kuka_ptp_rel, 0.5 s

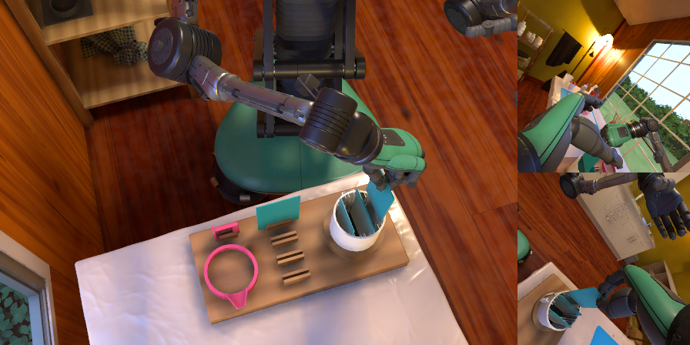R joints 76 5 -46 73 78 -89 -64, 542 87 977, 24 9 -97, -39 92 -2, 0, tips 15 39 124, 23 53 125, 8 51 126, -10 43 56, -22 41 51. L joints 11 21 31 142 74 -66 59, 439 217 1142, 36 -93 -13, -93 -33 -17, 96, tips 15 12 123, 21 -106 124, 4 -106 125, -13 -107 122, -28 -104 102. Torso joints 215. Camera 880 -88 1716, -44 -3 -90, 0 100 -3

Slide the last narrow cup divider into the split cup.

R: PTP_REL {A1 -2.04, A2 0.48, A3 -0.64, A4 0.25, A5 -0.80, A6 1.43, A7 -1.19}
